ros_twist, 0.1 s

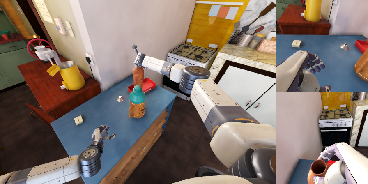R 848 -317 1041, 65 22 -73, 32 -95 0, 35, tips 15 21 124, 24 71 126, 7 71 125, -10 42 56, -22 42 51. L 465 11 882, 34 -62 -71, -88 -48 0, 44, tips 15 -17 124, 21 -76 125, 4 -76 125, -13 -77 121, -28 -79 109. Base. Head -21 43. Camera 128 -30 1471, 68 -26 -68, -36 -93 0

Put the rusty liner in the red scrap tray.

right_twist: {linear: {x: 0.004, y: 0.001, z: 0.000}, angular: {x: 0.00, y: 0.00, z: 0.00}}
right_gripper: {position: 0.020}
right_thumb: {thumb_x: 0.000, thumb_y: 0.000, thumb_z: 0.000}
right_index: {index_x: 0.000, index_y: 0.000, index_z: 0.000}
right_middle: {middle_x: 0.000, middle_y: 0.000, middle_z: 0.000}
right_ring: {ring_x: 0.000, ring_y: 0.000, ring_z: 0.000}
right_little: {little_x: 0.000, little_y: 0.000, little_z: 0.000}
left_twist: {linear: {x: 0.000, y: 0.000, z: 0.000}, angular: {x: 0.00, y: 0.00, z: 0.00}}
left_gripper: {position: 0.044}
left_thumb: {thumb_x: 0.000, thumb_y: 0.000, thumb_z: 0.000}
left_index: {index_x: 0.000, index_y: 0.000, index_z: 0.000}
left_middle: {middle_x: 0.000, middle_y: 0.000, middle_z: 0.000}
left_ring: {ring_x: 0.000, ring_y: 0.000, ring_z: 0.000}
left_little: {little_x: 0.000, little_y: 0.000, little_z: 0.000}
cmd_vel: {linear: {x: 0.000, y: 0.000}, angular: {z: 0.00}}
head: {pan: 0.00, tilt: 0.00}
